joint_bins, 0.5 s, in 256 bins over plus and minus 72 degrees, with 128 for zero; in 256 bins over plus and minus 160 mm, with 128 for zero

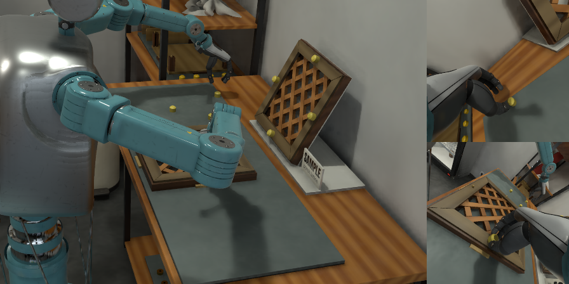R joints 89 47 -92 113 88 -47 -17, 452 -94 72, 0 0 -100, 18 98 0, 14, tips 15 32 124, 23 62 125, 6 62 125. L joints 102 41 -115 44 110 -36 -2, 712 421 80, 0 0 -100, -100 4 0, 32, tips 15 -24 124, 23 -70 125, 6 -70 125. Torso joints 220. Base. Camera -177 -1454 965, 38 79 -48, 92 -39 8

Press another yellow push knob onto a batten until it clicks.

128 128 128 128 128 128 128 1 128 128 128 128 128 128 128 128 128 124 125 127 122 131 130 128 84 128 128 128 128 128 128 128 128 128 127 128 128 128
